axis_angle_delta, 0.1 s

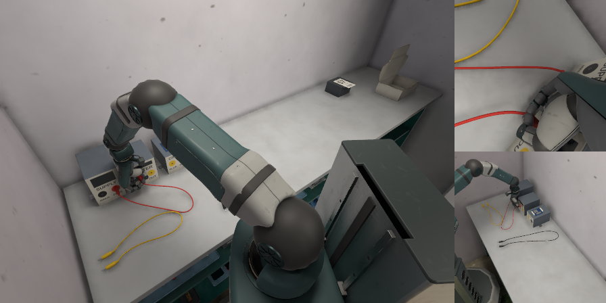R 475 -424 46, -47 -38 -80, 65 46 -60, 0, tips 20 39 105, 19 53 108, 6 44 63. Base. Camera 189 206 758, -4 -75 -66, -100 5 1

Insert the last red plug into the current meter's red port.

position: 0.0 -0.1 0.0; rotation: -0.65 -0.36 -0.67 0.4; thumb: -0.2 0.2 -0.2; index: 0.0 0.1 -0.3; middle: 0.0 0.0 0.6
base: 0.0 0.0 0.0
